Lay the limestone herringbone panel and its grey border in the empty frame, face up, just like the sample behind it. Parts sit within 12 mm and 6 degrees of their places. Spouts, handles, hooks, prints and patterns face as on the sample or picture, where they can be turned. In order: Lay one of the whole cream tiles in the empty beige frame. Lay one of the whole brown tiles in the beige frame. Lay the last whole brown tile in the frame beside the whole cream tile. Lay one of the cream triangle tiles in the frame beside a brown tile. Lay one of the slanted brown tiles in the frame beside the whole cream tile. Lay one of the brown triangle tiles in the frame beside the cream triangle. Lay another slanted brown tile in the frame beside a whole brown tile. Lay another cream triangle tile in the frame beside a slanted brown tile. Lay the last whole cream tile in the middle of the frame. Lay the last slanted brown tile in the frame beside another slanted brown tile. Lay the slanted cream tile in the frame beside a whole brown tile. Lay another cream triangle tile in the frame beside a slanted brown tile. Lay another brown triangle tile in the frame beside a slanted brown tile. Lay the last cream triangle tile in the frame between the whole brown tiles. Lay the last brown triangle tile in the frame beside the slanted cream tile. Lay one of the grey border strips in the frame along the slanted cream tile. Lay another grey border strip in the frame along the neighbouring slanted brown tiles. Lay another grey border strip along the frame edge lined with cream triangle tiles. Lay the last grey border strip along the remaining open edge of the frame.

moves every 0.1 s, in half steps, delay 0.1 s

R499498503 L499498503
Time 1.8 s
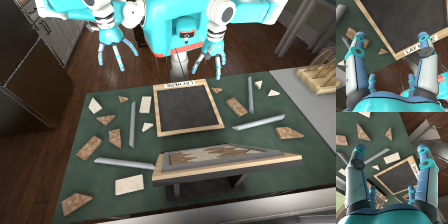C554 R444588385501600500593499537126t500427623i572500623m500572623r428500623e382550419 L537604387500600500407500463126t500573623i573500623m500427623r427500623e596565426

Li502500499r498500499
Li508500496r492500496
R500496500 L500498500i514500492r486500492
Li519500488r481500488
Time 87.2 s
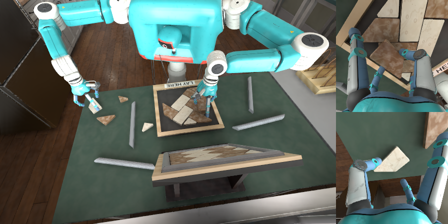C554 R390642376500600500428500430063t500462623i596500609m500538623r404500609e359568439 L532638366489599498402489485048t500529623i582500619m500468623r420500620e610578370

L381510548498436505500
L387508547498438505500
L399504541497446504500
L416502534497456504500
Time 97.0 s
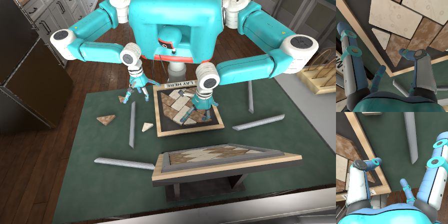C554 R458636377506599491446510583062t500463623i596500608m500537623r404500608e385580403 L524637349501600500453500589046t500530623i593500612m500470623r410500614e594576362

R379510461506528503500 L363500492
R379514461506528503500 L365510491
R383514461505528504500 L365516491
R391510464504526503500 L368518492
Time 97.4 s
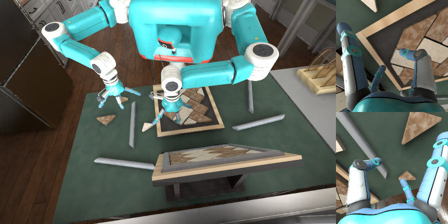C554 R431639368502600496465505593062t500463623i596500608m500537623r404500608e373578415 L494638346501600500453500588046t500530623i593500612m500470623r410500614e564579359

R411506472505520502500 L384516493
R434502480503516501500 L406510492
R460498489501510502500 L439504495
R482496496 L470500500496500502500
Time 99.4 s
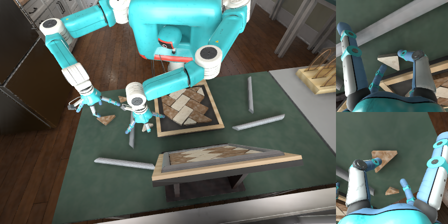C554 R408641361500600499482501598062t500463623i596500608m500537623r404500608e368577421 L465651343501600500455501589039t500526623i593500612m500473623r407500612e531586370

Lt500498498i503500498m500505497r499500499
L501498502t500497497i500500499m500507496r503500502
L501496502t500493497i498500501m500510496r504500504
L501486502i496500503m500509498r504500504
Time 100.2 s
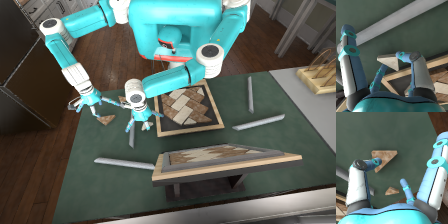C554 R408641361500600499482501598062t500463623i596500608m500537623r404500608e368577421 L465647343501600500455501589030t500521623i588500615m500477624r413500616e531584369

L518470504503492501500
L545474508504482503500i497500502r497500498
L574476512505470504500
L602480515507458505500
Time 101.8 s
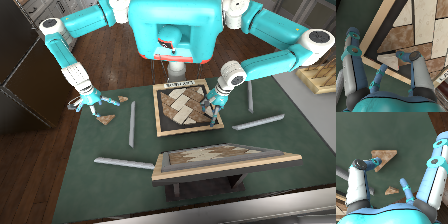C554 R408641361500600499482501598062t500463623i596500608m500537623r404500608e368577421 L540641355477597497403477502030t500521624i583500618m500478623r412500615e620580377

hold
hold
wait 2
R505498493 L501502502
R510498484 L499506503
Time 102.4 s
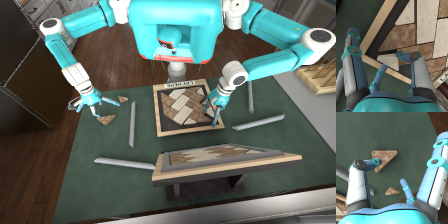C554 R408641361500600499482501598062t500463623i596500608m500537623r404500608e368577421 L541641355477597497403477501030t500521624i583500618m500478623r412500615e622579378

R516500474500502500500 L498508501
R517502468 L498510501
R518502473 L501512502
R512502480501500497500 L501512502
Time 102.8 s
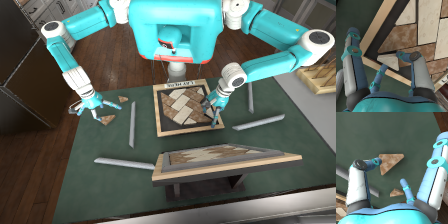C554 R411642355500600499483501599062t500463623i596500608m500537623r404500608e372579416 L540644355477597497403477501030t500521624i583500618m500478623r412500615e621581378

R506500490 L501510502
R504498498500500500500 L498510501
R501498502 L497506499
L497504499t500495498m500507497
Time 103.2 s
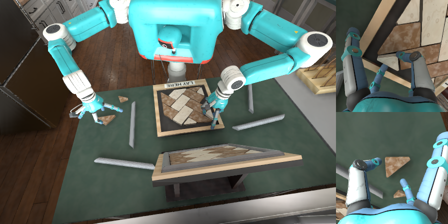C554 R413643352501600500483500599062t500463623i596500608m500537623r404500608e374579414 L540647355477597497403477501030t500521624i583500618m500478623r412500615e621583378

Lt500498499m500502499
Lt500501500m500499500
Lt500502500m500498500
Lt500503500m500497500
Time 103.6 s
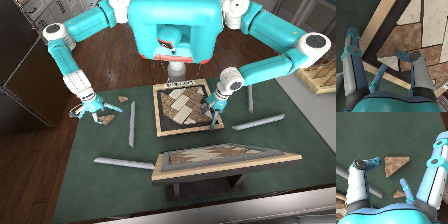C554 R413643352501600500483500599062t500463623i596500608m500537623r404500608e374580414 L540648355477597497403477501032t500522624i583500618m500476624r412500615e620583378

Lt500503500m500497500
Lt500503500i502500499m500498500r499500499
Li508500495m500500499r495500496
Li510500493m500501500r494500495
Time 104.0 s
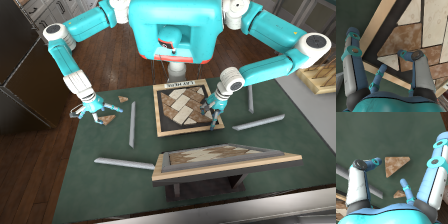C554 R413643352501600500483500599062t500463623i596500608m500537623r404500608e374580414 L540648355477597497403477501039t500526624i584500618m500474624r412500615e620583378

Li508500494
Lt500499499i505500496r494500495
L501492502i505500495r494500495
L501484502500498500500r497500497
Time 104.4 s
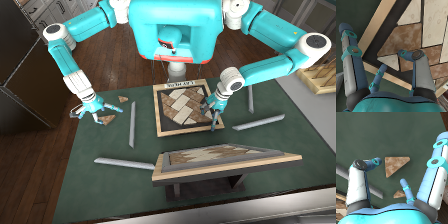C554 R413643352501600500483500599062t500463623i596500608m500537623r404500608e374580414 L540648355477597497403477501038t500526624i591500613m500474624r408500612e620583378

L508480498500496500500i503500497r498500498
L520478490501492497500t500504500i503500497m500496499r499500499
L549478477502482495500t500505501m500496500
L577478462502470490500m500496500
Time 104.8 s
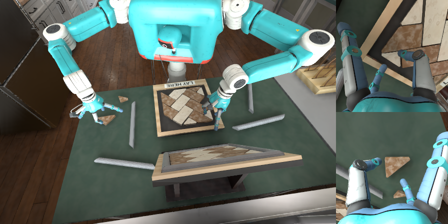C554 R413643352501600500483500599062t500463623i596500608m500537623r404500608e374580414 L542644354477597496403477498038t500526623i593500612m500474623r405500609e622581379

L599478451503462489500t500502500
L607478440503458487500
L603486429504456487500
L592496416507454487500
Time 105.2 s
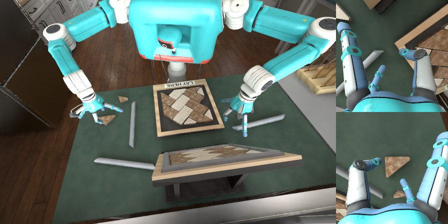C554 R413643352501600500483500599062t500463623i596500608m500537623r404500608e374580414 L562640343486599493405485471046t500530623i593500612m500471623r404500609e629574386

L568506400508454489500
L541512389508458489500
L511510391508464489500
L492506403505472493500
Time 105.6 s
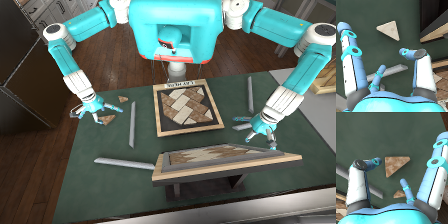C554 R413643352501600500483500599062t500463623i596500608m500537623r404500608e374580414 L578641319497600498422496438046t500530623i593500612m500470623r404500609e624576380

L487500435502482495500
L490498467500492496500
L494496489499498498500
hold
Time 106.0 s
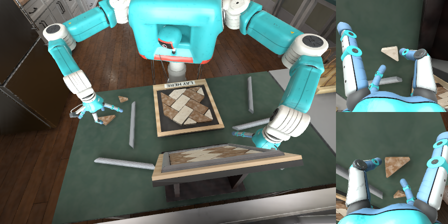C554 R413643352501600500483500599062t500463623i596500608m500537623r404500608e374580414 L576642307501600500430501429046t500530623i593500612m500470623r404500609e611579370

hold
hold
L501498502
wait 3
R501508502
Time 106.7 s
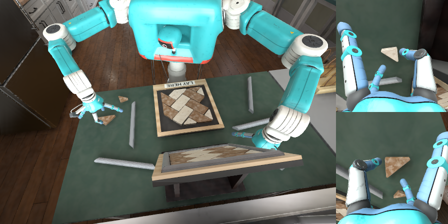C554 R413643352501600500483500599062t500463623i596500608m500537623r404500608e374580414 L576642307501600500429500429046t500530623i593500612m500470623r404500609e610580370

R501520502498500501500
R501530502
R501532502
R501528502
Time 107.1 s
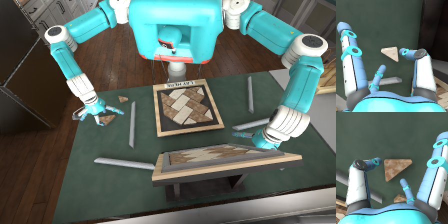C554 R413648352500600499483501599062t500463623i596500608m500537623r404500608e375582414 L576642307501600500429500429046t500530623i593500612m500470623r404500609e610580370

R501520502t500504500m500496500
R501510502t500512500m500488500
Rt500512500m500488500
Rt500502499m500497499
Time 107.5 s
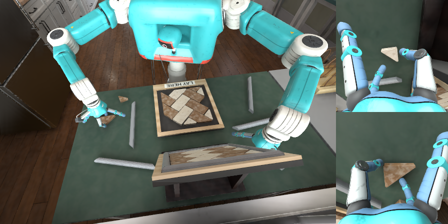C554 R413652352500600499483501599054t500466623i596500608m500534623r404500608e375584413 L576642307501600500429500429046t500530623i593500612m500470623r404500609e610580370

Rt500503498i497500503m500493497r503500503
Ri495500504r505500504
R498494501t500506499i495500504m500492498
R499484503i495500504r505500504
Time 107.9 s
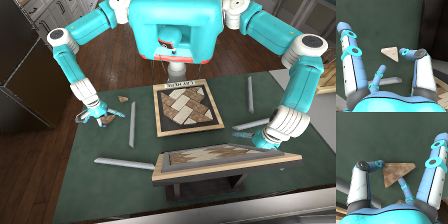C554 R413652352500600499483501598046t500470623i593500611m500530623r407500611e375584413 L576642307501600500429500429046t500530623i593500612m500470623r404500609e610580370

R501474502i495500504m500494499r505500504
R501468502i495500504r505500504
R501466502i495500503m500493498r505500504
R507468501
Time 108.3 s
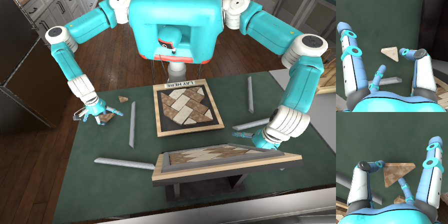C554 R413647352500600499483501598046t500471623i588500615m500530623r412500615e375582414 L576642307501600500429500429046t500530623i593500612m500470623r404500609e610579370

R520470499502504499500m500492498r501500501
R547474496504514500500i497500502r498500498
R578478494505524502500
R605478491505530502500
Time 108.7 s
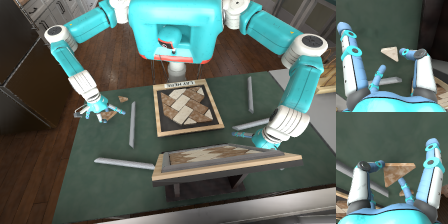C554 R420642352501600501490499599046t500471623i584500617m500530623r414500617e377580411 L576642307501600500429500429046t500530623i593500612m500470623r404500609e610579370

R621478489506536499500e572496438
R627480488508538498500
R627484488508538498500
R629494488508538498500
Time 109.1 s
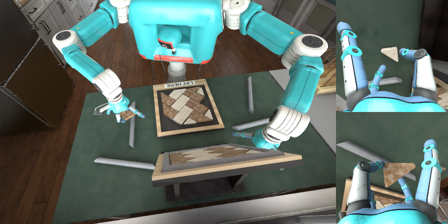C554 R446638349502600507517493598046t500471623i583500619m500530623r415500618e392580399 L576642307501600500429500429046t500530623i593500612m500470623r404500609e611580370

R629502488508540498500
R627510488507538496500
R622514488507536496500
R608510491507534496500
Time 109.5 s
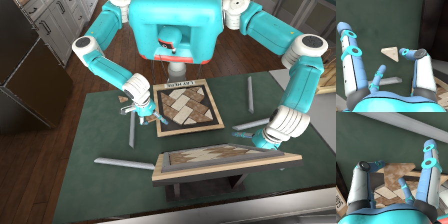C554 R475640347507599512544486589046t500471623i582500619m500530623r415500618e414582389 L576642307501600500429500429046t500530623i593500612m500470623r404500609e611580370

R588504493504528495500
R558500495501518497500
R529498499499508498500
hold
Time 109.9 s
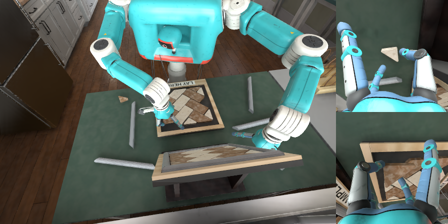C554 R491642345511598514559483579046t500471623i582500619m500530623r415500618e432584387 L576642307501600500429500429046t500530623i593500612m500470623r404500609e611580370

R501496502
R500496500500500500500
hold
hold
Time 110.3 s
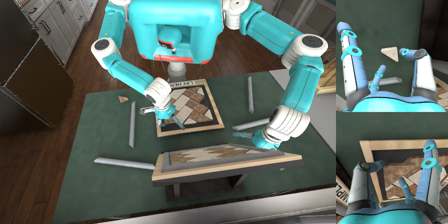C554 R492642345511598514559482579046t500471623i582500619m500530623r415500618e433584387 L576642307501600500429500429046t500530623i593500612m500470623r404500609e611580370

hold
R500502500500502500500 L498508501
R501506497 L498520501
R501510497 L501530502
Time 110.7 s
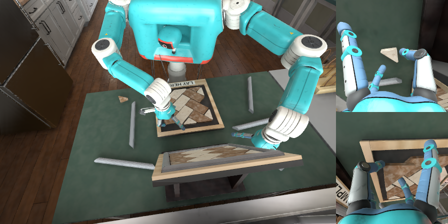C554 R492642345511598514560482578046t500471623i582500619m500530623r415500618e433584387 L576644307500600500429500429046t500530623i593500612m500470623r404500609e610580370

R500510500 L501532502
R501510502 L499528503
R501510502 L499520503t500496500m500505500
R501510502 L501510502t500488500m500512500
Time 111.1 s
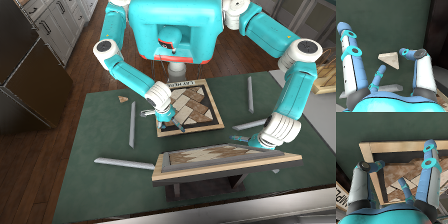C554 R492645344511598514560482578046t500471623i582500619m500530623r415500618e434585387 L576650307501600500429500429046t500530623i593500612m500470623r404500609e609583370

R501508502 Lm500513500
R501506502 Lt500495500m500504499
R499506503t500504499m500495499r497500498 Lt500497498i502500498m500507497r502500502
Rt500501500m500498500r499500499 Li499500500m500508496r505500504
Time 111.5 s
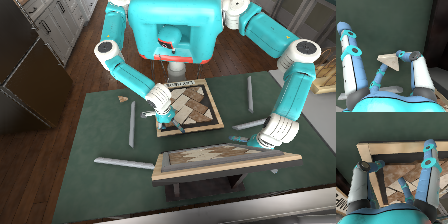C554 R492648344511598514559482578046t500471623i582500619m500530623r415500618e435587387 L576651307501600500429500429032t500522624i593500612m500477624r404500609e609584370

Rt500499500m500501500r499500500 Lt500494497i498500501m500510496
Rt500498500m500502500 Li498500501m500509497r505500504
Rt500497500m500502500 Lr505500504
Ri502500498r497500498 Lt500494498i501500499r505500504
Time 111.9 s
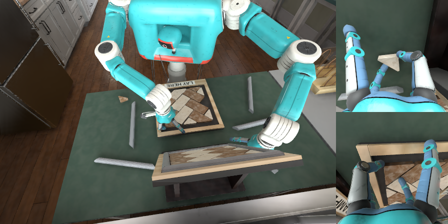C554 R492648344511598514559482578049t500469623i582500619m500532623r416500618e434587387 L576652307501600500429500429030t500522623i587500616m500478623r409500613e609584370

Ri508500495r493500495 Lr505500503
Ri511500493r492500494
Ri510500493
Ri506500495r496500496 Lr503500502
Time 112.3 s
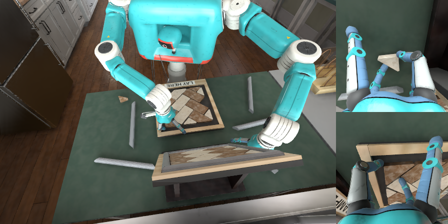C554 R492648344511598514559482578052t500467623i591500613m500533624r409500613e434587387 L576652307501600500429500429030t500522623i585500617m500478623r415500617e609584370

R501496502r496500497 L501494502
R501490502i503500497 L501486502
R499484503i503500497 L499476503
R494480505i503500497r497500497 L499468503
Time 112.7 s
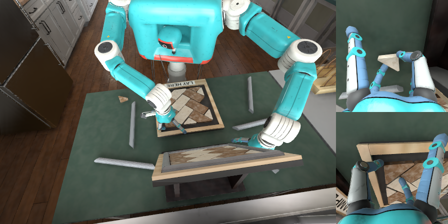C554 R492647344511598514560482578052t500467623i594500611m500533624r407500611e434587387 L576650307501600500429500429030t500522623i585500617m500478623r417500618e609584370

R486480512498498501500t500501500m500498500r497500497 L499466503
R463478528496494502500t500505499i502500498m500493498r498500498 L500468509
R437478544495490503500t500503500i503500497m500497500r497500497 L501472520498504501500
R415478558494488501500t500504499i502500498m500494499r498500498 L502474551496512502500
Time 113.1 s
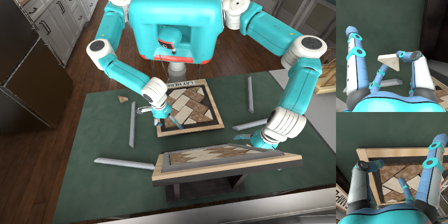C554 R486643348510599512557484580046t500470623i593500611m500529623r407500611e427585387 L576644308500600500429500429030t500522623i585500617m500478623r417500619e611581370

R403476568492486502500t500500501i502500498m500501500 L500478583496522505500
R397480576492484502500t500499500m500501500r498500498 L492478610495530507500
R397486576492484502500t500499500i502500498r498500498 L482480626493534508500e568462562
R396496574494484501500i502500498r498500498 L466482630494538510500
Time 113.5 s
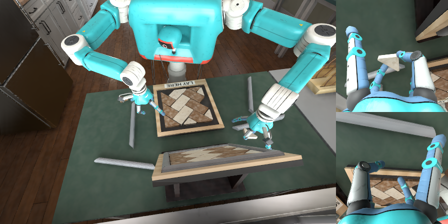C554 R467639360508599507550490586044t500471623i592500612m500528623r408500612e401582394 L575640323497600496420496441030t500522623i585500617m500478623r417500619e624576380

R395504572493484499500i502500498r496500496 L453486628494540510500
R395510572491484500500i502500498 L438496620495540512500
R399512570492484502500 L426506613497538511500
R411510564494486501500 L411512602497538511500
